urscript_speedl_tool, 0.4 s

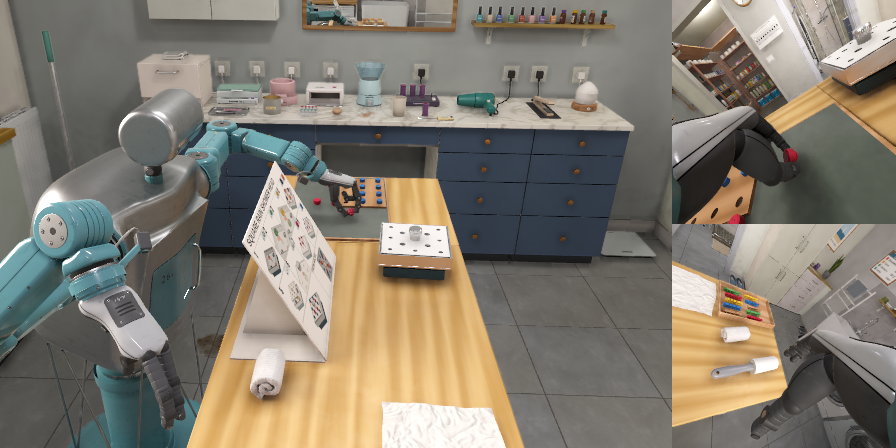R -229 516 573, 0 100 0, 71 0 -71, 96, tips 15 -12 123, 21 106 124, 4 106 125. L 50 719 1555, 28 95 -12, -95 27 -14, 9, tips 15 -29 124, 15 -63 125, 7 -44 67. Base. Camera 1588, 0 44 90, 100 -1 0

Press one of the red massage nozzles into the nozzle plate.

speedl(in_tool([0.000, 0.000, 0.000, 0.00, 0.00, 0.00]), a=5) # right
rq_move(0) # right
set_thumb([0.000, 0.000, 0.000]) # right
set_index([0.000, 0.000, 0.000]) # right
set_middle([0.000, 0.000, 0.000]) # right
speedl(in_tool([-0.001, -0.004, 0.000, -0.05, -0.48, 0.50]), a=5) # left
rq_move(255) # left
set_thumb([0.000, 0.000, 0.000]) # left
set_index([0.000, 0.000, 0.000]) # left
set_middle([0.000, 0.000, 0.000]) # left
set_base([0.000, 0.000, 0.000])
